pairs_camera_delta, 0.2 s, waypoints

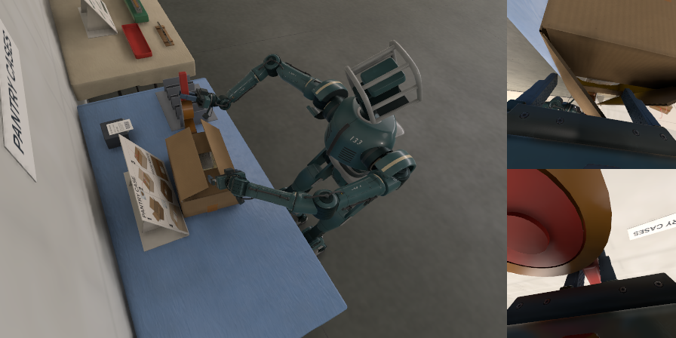R -330 -344 1383, -88 -7 -48, 34 62 -71, 22. L -128 25 1267, -38 -19 90, -92 21 -34, 110. Base. Camera 1240, 11 -58 -81

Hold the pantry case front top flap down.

R: position x=+0 y=-1 z=+0 rotation rx=+0.0 ry=-0.1 rz=+0.0 grip=-21 | L: position x=+6 y=-16 z=-18 rotation rx=-2.1 ry=+0.1 rz=+5.2 | base forward=+0 left=+0 turn_left=+0.0
